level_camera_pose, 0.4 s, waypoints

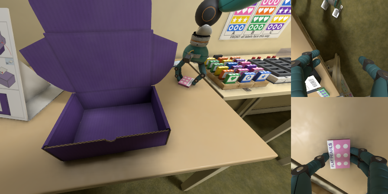R 188 260 407, -1 100 0, -79 -1 61, 47, tips 0 -32 145, 12 32 147, -12 32 147. L -390 111 -139, 1 100 -3, -30 -2 -95, 90, tips 0 54 146, 12 -53 146, -12 -54 146. Base. Head -42 42. Camera 1037, 0 67 74, 100 0 0
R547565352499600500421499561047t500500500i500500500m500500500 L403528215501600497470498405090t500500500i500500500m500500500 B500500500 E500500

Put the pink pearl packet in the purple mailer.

R548550341500600497408501539031t500507499i500494499m500494499 L403528215501600497470498405091 E501500
